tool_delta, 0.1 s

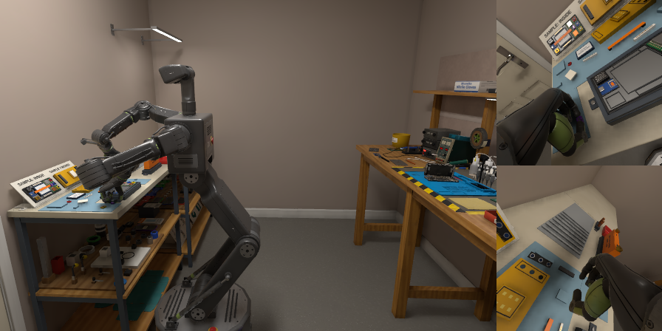R -736 441 1613, 0 100 0, 6 0 100, 11, tips 18 28 106, 17 65 108, 7 43 74, -10 40 66, -21 39 60. L -614 518 1304, 1 100 0, 100 -1 4, 2, tips 18 -33 106, 18 -58 108, 7 -43 68, -9 -40 60, -21 -40 54. Base. Camera 518, 0 25 97, 100 1 0

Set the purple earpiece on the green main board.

R500500500500500500501t500499500i500500500m500500499r500500500l500500499 L499500497500500500498t501493497i501506497m500500499r500500498l500500498
